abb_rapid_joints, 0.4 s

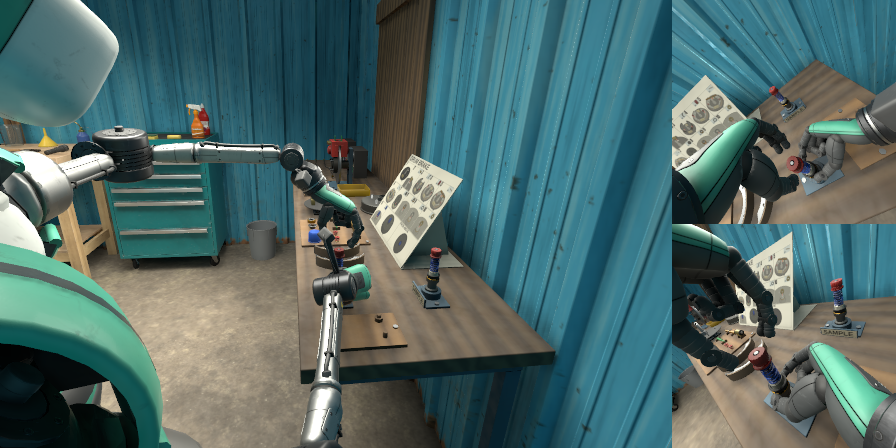R joints 48 2 -46 76 12 -39 88, 639 153 58, 21 82 -53, 97 -25 0, 15, tips 15 26 124, 16 67 125, 6 45 63, -10 43 56, -22 42 50. L joints 108 45 -99 82 94 -52 3, 641 159 150, 0 0 -100, -82 57 0, 39, tips 15 -20 124, 23 -74 125, 7 -74 125, -10 -41 64, -22 -39 58. Torso joints 208. Camera 124 -395 475, 63 69 -35, 74 -67 2
T_ROB_R: MoveAbsJ [47.6,2.0,-46.2,76.4,11.7,-38.5,87.5], vmax, fine, tool0;
T_ROB_R: g_MoveTo 15.2;
T_ROB_R: Set_thumb [15.4,26.0,124.0];
T_ROB_R: Set_index [16.2,67.3,125.0];
T_ROB_R: Set_middle [6.3,44.9,62.9];
T_ROB_R: Set_ring [-9.9,43.0,55.8];
T_ROB_R: Set_little [-21.9,42.0,50.4];
T_ROB_L: MoveAbsJ [108.2,44.6,-98.6,82.4,94.3,-51.5,3.5], vmax, fine, tool0;
T_ROB_L: g_MoveTo 39.2;
T_ROB_L: Set_thumb [14.9,-19.8,124.2];
T_ROB_L: Set_index [23.3,-73.9,124.9];
T_ROB_L: Set_middle [6.5,-74.1,125.0];
T_ROB_L: Set_ring [-9.9,-41.0,63.6];
T_ROB_L: Set_little [-21.7,-39.4,58.4];
Set_torso [208.3];

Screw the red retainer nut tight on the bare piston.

T_ROB_R: MoveAbsJ [47.5,2.6,-46.0,77.6,12.0,-39.2,87.4], vmax, fine, tool0;
T_ROB_R: g_MoveTo 20.0;
T_ROB_R: Set_thumb [15.3,23.0,124.2];
T_ROB_R: Set_index [16.1,70.0,125.2];
T_ROB_R: Set_middle [6.3,45.0,62.8];
T_ROB_R: Set_ring [-10.2,42.4,56.2];
T_ROB_R: Set_little [-21.4,41.5,50.7];
T_ROB_L: MoveAbsJ [115.0,49.6,-96.4,82.7,100.2,-59.7,-1.7], vmax, fine, tool0;
T_ROB_L: g_MoveTo 41.6;
T_ROB_L: Set_thumb [14.7,-18.4,124.2];
T_ROB_L: Set_index [23.3,-75.0,124.8];
T_ROB_L: Set_middle [6.4,-75.4,125.0];
T_ROB_L: Set_ring [-9.9,-39.9,65.7];
T_ROB_L: Set_little [-21.4,-39.3,58.6];
Set_torso [206.8];
